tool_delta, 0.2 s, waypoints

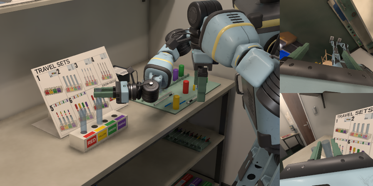R -162 611 1410, -100 1 -7, -7 1 100, 31. L 169 426 1016, 0 100 0, 6 0 100, 110. Base. Camera 807, 0 40 92, 100 -1 0

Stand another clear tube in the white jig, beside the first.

R500500500500500500490 L500500500
